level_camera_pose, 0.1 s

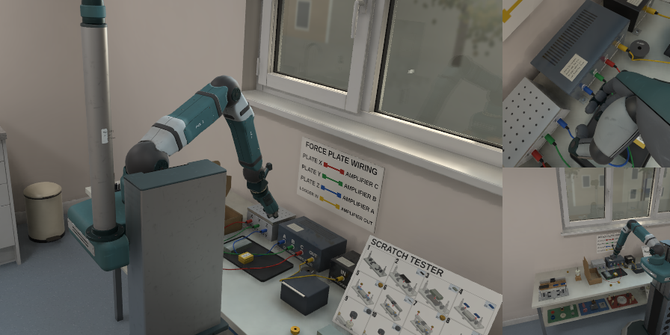R 101 835 1747, -14 63 76, 66 63 -40, 12, tips 17 28 106, 18 65 108, 6 44 74. Base. Camera 1012, 2 36 93, 100 -6 0
R525709687486563576566563460012t500500500i500500500m500500500 B500500500

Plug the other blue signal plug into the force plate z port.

R524701681484564575576556468012
